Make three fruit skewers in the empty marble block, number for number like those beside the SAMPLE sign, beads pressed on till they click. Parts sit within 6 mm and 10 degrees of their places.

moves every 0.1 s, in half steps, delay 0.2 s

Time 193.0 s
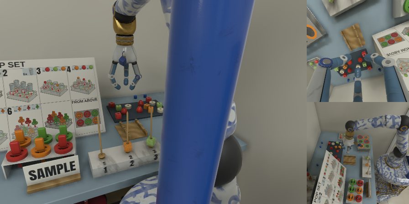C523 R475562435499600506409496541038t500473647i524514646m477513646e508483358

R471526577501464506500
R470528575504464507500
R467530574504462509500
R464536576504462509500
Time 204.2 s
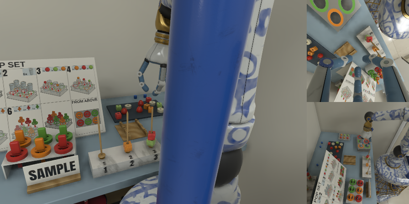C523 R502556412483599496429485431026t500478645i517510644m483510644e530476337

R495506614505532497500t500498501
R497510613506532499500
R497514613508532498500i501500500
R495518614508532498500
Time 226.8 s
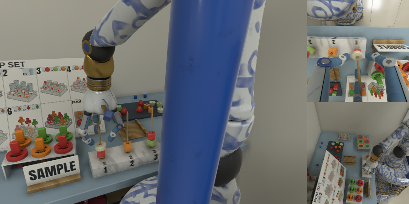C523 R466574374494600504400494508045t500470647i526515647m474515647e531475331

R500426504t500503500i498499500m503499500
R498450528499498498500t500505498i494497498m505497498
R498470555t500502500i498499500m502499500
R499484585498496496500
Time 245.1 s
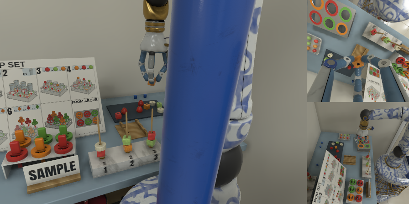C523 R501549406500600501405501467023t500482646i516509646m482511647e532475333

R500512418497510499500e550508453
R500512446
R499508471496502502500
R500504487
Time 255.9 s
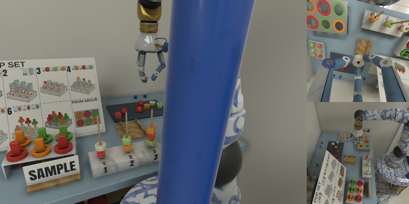C523 R494550417500600501400500492027t500480646i520511646m482510647e525476341

R461504397496516500500
R461508397497514499500
R463512402498512501500
R473512422498508501500
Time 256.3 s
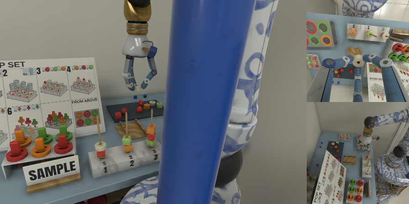C523 R487551396501600501400500503027t500480646i520511646m482510647e535476331

R481512447498506501500
R488508470
R493504486
hold
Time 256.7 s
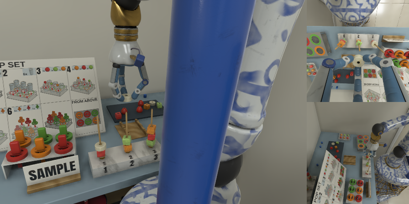C523 R483553383500600501400500508027t500480646i520511646m482510647e540476327

hold
hold
hold
hold
hold
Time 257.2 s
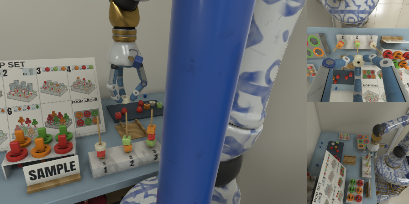C523 R482553383500600500400500508027t500480646i520511646m482510647e540476327

hold
R505514496
R508530494
R506534495
R504530498
R500526500
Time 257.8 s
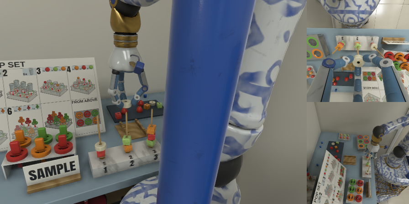C523 R484558382500600500400500508027t500480646i520511646m482510647e540476327

R500528500
R500540500
R501556502
R501568502
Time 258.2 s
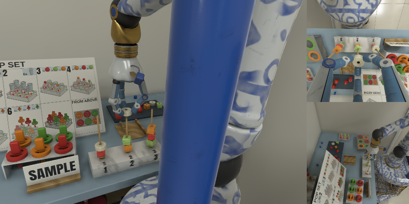C523 R484565382500600500400500508027t500480646i520511646m482510647e539476328

R503572501
R503558501t500502500i495499499m504498498
R503540501i497499499m503498499
R500520500t500501500i499499500m501499500
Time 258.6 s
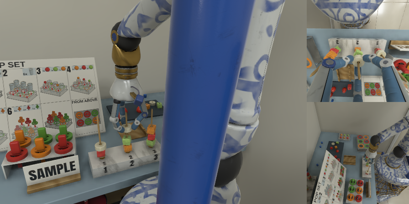C523 R484580382500600500400500508027t500480646i519511646m482510647e533476331

Rt500500499i501500500m499500500
R500500500t500498500m499501500
Rt500498500i502501500m498501500
Rt500497500i502501500m498502500
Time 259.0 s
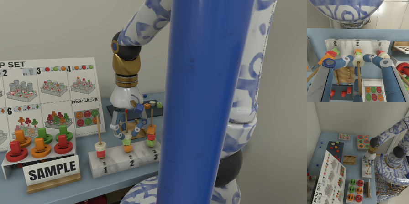C523 R484581382500600500400500508029t500479646i521512647m481511647e532476332

Rt500494500i505503500m494504500
Rt500493500i505503500m494504500
hold
Rt500497500
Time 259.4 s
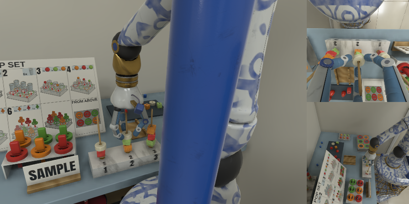C523 R484581382500600500400500508042t500471646i525514647m475514647e532476332

hold
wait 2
R500476500
R500450500
R502424499
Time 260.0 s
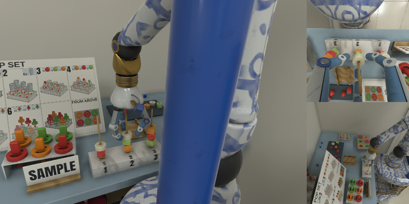C523 R484581382500600500400500508045t500470646i527515647m474515647e533476332

R501410502t500503500i497499500m502498500
R501416502t500503499i495498498m505497498
R501436506t500510497i487493495m514492495
R507460528497504499500t500502500i497498499m504498499
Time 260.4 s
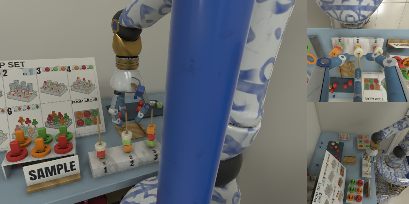C523 R484563382500600501400500508041t500472646i524514646m476514647e540476327

R515476553497506499500t500506498i493495497m508496497
R523486580500510500500t500496502i506503503m493504503
R530492597502510499500
R531496605502512499500
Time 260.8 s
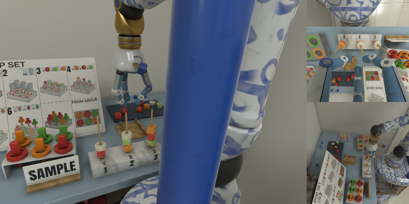C523 R486557390500600499401500511025t500477645i517510643m484510644e536476330

R530500606502512499500
R530504606502512499500
R531508605502512499500
R532510607502514499500
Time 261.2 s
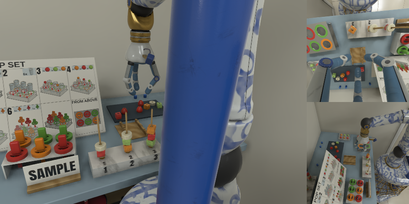C523 R492556412500600499402500519039t500473647i523513647m476514647e524477342

R531514605502514499500e444526576
R530518606502512499500
R529522604502510499500
R530528603503510501500
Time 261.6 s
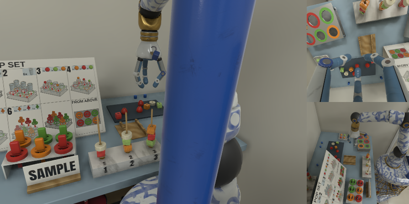C523 R498558434500600499404501528039t500473647i524513647m476514647e513482358

R530536601503510501500
R528544598503510501500
R526550594503508501500
R526558590503508501500
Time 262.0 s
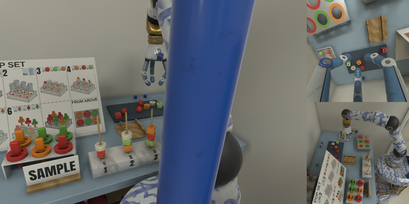C523 R504565455500600498406501535039t500473647i524513647m476514647e508493378

R523568584
R521578574503504501500
R518580565504504500500
R511568546
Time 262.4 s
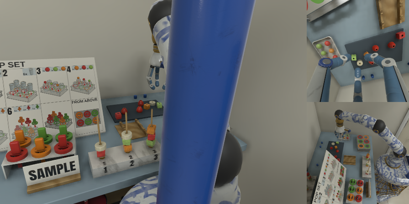C523 R509577473500600498408501539039t500473647i524513647m476514647e510509395

R507548528502502499500
R502526513
R501512506
hold
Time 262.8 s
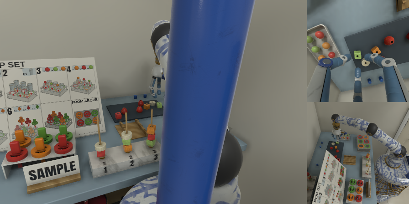C523 R512590482500600499409501541039t500473647i524513647m476514647e511518401

hold
R500500500
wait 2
R500514500501500502500
R500528500
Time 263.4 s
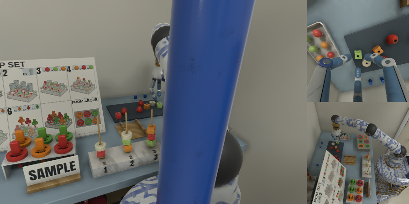C523 R512591482500600500409500541039t500473647i524513647m476514647e511518401

R500538500
R500540500
R500532500
R500522500
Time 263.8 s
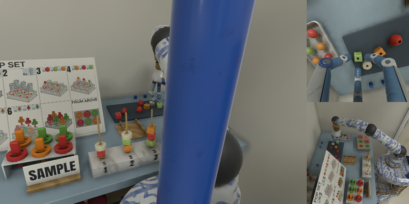C523 R512597482500600500409500541039t500473647i524513647m476514647e511520402

hold
hold
hold
R500500500t500505500i496498500m505497500
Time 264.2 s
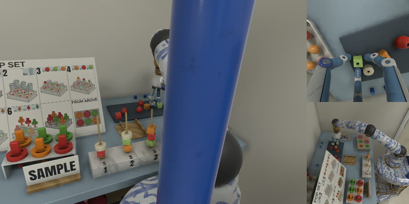C523 R511601482499600500409500541039t500473647i524513647m476514647e511520403

R500502500
Rt500505500i495498500m505497500
Rt500505500i495497500m505497500
Rt500505500i496497500m505497500
Rt500505500i495497500m505497500
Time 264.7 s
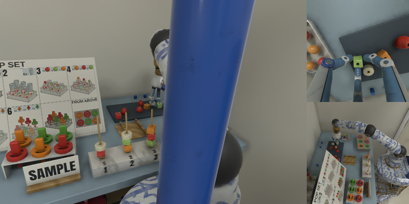C523 R511601482500600500409500541028t500478647i519511647m481511647e511520403

Rt500503498i497498498m504498498
Rt500504498i495497497m505497497
hold
hold
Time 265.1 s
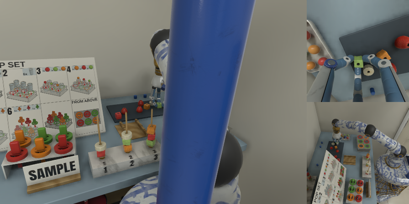C523 R511601482500600500409500541023t500481647i518511647m484509647e511520403

Rm502499499
hold
Ri497496498
hold
hold
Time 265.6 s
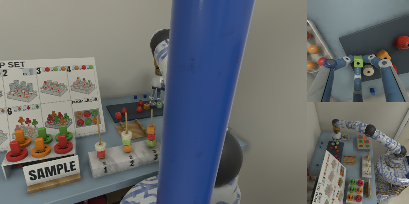C523 R511601482500600500409500541022t500481647i517511646m485508646e511520403

R500476500
R500450500
R501422497e500480487
R499404494500502500500i497495498m501500499
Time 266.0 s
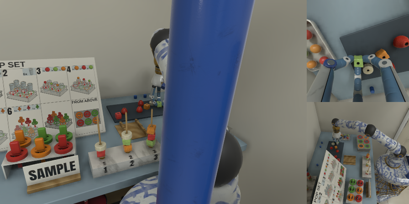C523 R511596482500600500409500541022t500481647i517511646m485508646e511519402

R492394484
R488396470
R480404454
R471414441
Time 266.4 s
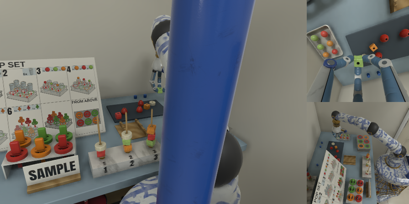C523 R510575479500600501409499542022t500481647i518510646m485509646e511511397

R468426429
R462438418
R461448410
R457458408
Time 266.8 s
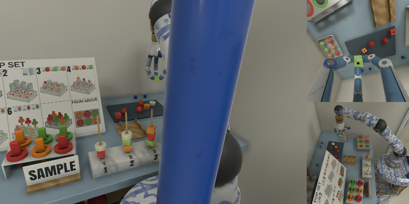C523 R504560465499600501409499542022t500481647i518510646m485509646e509497383

R455468404
R454474402
R455480399
R453484400
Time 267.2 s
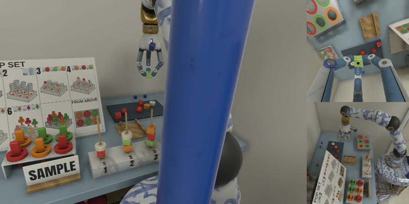C523 R495552445500600501409499542022t500481647i518510646m485509646e510485364

R453490400
R453492400
R453496400
R453498400
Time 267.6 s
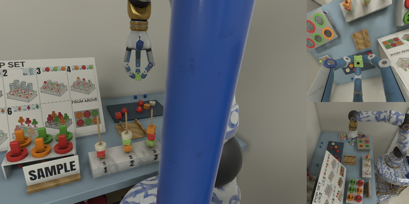C523 R486549424500600501409500542022t500481647i518510646m485509646e516479348

R453500399
R453502399500500500500
R452504401
R452506401498500501500
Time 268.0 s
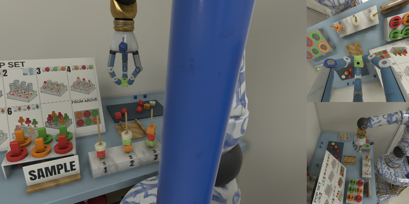C523 R476549403500600501409500542022t500481647i518510646m485509646e525476338

R453508400
R456512406
R466512425
R475510450
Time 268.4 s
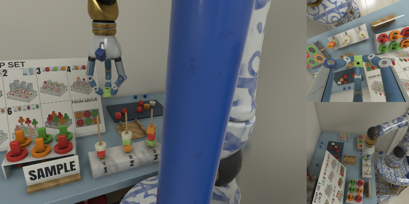C523 R467551382500600501409500542022t500481647i518510646m485509646e531475333

R487506473
R495502489
R498500496
hold
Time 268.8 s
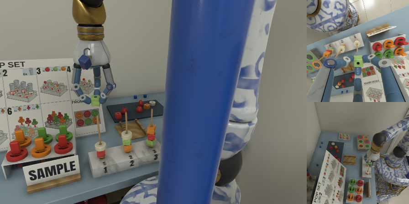C523 R464552375500600501409500542022t500481647i518510646m485509646e532475332

hold
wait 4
R504516498
R505530496
R505534496
